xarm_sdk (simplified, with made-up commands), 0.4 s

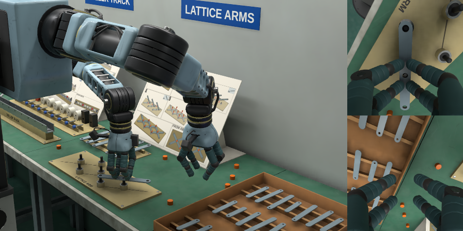R 326 -366 131, 13 6 -99, -38 93 1, 24, tips 18 -20 131, 19 20 131, -19 20 131, -19 -20 131. L 252 -127 54, 0 0 -100, 82 57 0, 1, tips 19 9 129, 19 -9 129, -19 -9 129, -19 9 129. Base. Camera -491 -1167 662, 63 70 -32, 74 -67 1
right.set_servo_cartesian([325.7, -366.0, 130.7, 179.6, 8.4, -157.8])
right.set_gripper_position(183)
right.move_thumb(18.4, -20.2, 131.0)
right.move_index(18.6, 20.1, 131.1)
right.move_middle(-18.6, 20.0, 130.8)
right.move_ring(-18.6, -19.9, 130.7)
left.set_servo_cartesian([252.3, -126.7, 53.9, -179.9, 0.1, 124.9])
left.set_gripper_position(11)
left.move_thumb(18.6, 8.9, 128.7)
left.move_index(18.6, -8.8, 128.7)
left.move_middle(-18.6, -8.7, 129.1)
left.move_ring(-18.6, 8.9, 128.7)
base.move(0.0, 0.0, 0.0)

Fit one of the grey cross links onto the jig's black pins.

right.set_gripper_position(185)
right.move_thumb(18.6, -20.5, 130.7)
right.move_index(18.6, 20.2, 131.0)
right.move_middle(-18.6, 20.1, 130.7)
left.set_servo_cartesian([252.6, -127.4, 42.1, -179.9, 0.2, 124.9])
left.set_gripper_position(0)
left.move_thumb(18.6, -6.1, 120.7)
left.move_index(18.6, 14.4, 114.5)
left.move_middle(-18.6, 15.5, 114.7)
left.move_ring(-18.6, -15.1, 114.6)
base.move(-0.1, 0.0, 0.0)
